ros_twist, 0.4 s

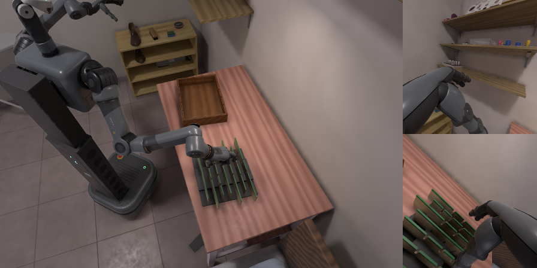R 69 -768 200, -2 -10 -99, 68 -73 6, 96, tips 17 -13 122, 29 106 123, 6 107 125, -13 40 67. L 556 64 498, 40 -74 -54, -90 -21 -38, 96, tips 17 13 122, 29 -106 123, 6 -107 125, -18 -107 121. Base. Camera -440 -927 1187, 51 26 -82, 43 -90 -2

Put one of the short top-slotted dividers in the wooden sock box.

right_twist: {linear: {x: 0.013, y: 0.013, z: -0.003}, angular: {x: 0.11, y: -0.12, z: -0.04}}
right_gripper: {position: 0.096}
right_thumb: {thumb_x: 0.000, thumb_y: 0.000, thumb_z: 0.000}
right_index: {index_x: 0.000, index_y: 0.000, index_z: 0.000}
right_middle: {middle_x: 0.000, middle_y: 0.000, middle_z: 0.000}
right_ring: {ring_x: 0.000, ring_y: 0.000, ring_z: 0.000}
left_twist: {linear: {x: 0.000, y: 0.000, z: 0.000}, angular: {x: 0.00, y: 0.00, z: 0.00}}
left_gripper: {position: 0.096}
left_thumb: {thumb_x: 0.000, thumb_y: 0.000, thumb_z: 0.000}
left_index: {index_x: 0.000, index_y: 0.000, index_z: 0.000}
left_middle: {middle_x: 0.000, middle_y: 0.000, middle_z: 0.000}
left_ring: {ring_x: 0.000, ring_y: 0.000, ring_z: 0.000}
cmd_vel: {linear: {x: 0.000, y: 0.000}, angular: {z: 0.000}}
